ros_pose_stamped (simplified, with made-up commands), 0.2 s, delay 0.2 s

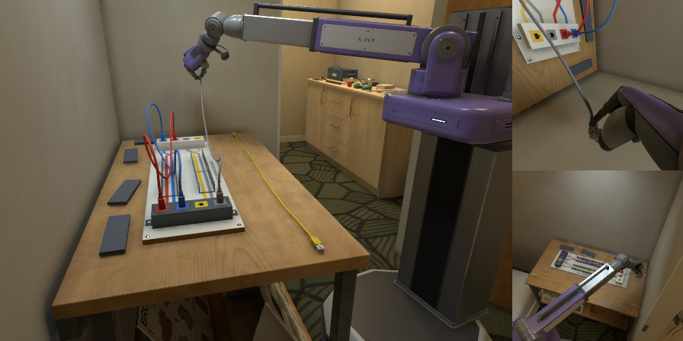R 581 -606 236, -35 -71 -62, 93 -16 -34, 0, tips 15 38 121, 16 61 122, 7 33 70, -8 29 65, -17 31 57. Base. Camera 936 709 349, -38 -86 -35, -91 41 0
pose: {position: {x: 0.5808, y: -0.6056, z: 0.2364}, orientation: {x: 0.639, y: 0.633, z: -0.415, w: 0.142}}
gripper: {position: 0.0000}
thumb: {thumb_x: 0.0149, thumb_y: 0.0380, thumb_z: 0.1211}
index: {index_x: 0.0158, index_y: 0.0612, index_z: 0.1221}
middle: {middle_x: 0.0067, middle_y: 0.0326, middle_z: 0.0698}
ring: {ring_x: -0.0076, ring_y: 0.0286, ring_z: 0.0648}
little: {little_x: -0.0167, little_y: 0.0305, little_z: 0.0568}
base: {forward: 0.0000, left: 0.0000, turn_left: 0.000}

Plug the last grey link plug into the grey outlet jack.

pose: {position: {x: 0.5873, y: -0.6052, z: 0.2897}, orientation: {x: 0.623, y: 0.639, z: -0.437, w: 0.110}}
thumb: {thumb_x: 0.0172, thumb_y: 0.0557, thumb_z: 0.1137}
index: {index_x: 0.0184, index_y: 0.0425, index_z: 0.1162}
middle: {middle_x: 0.0067, middle_y: 0.0328, middle_z: 0.0695}
ring: {ring_x: -0.0079, ring_y: 0.0280, ring_z: 0.0640}
little: {little_x: -0.0162, little_y: 0.0305, little_z: 0.0575}
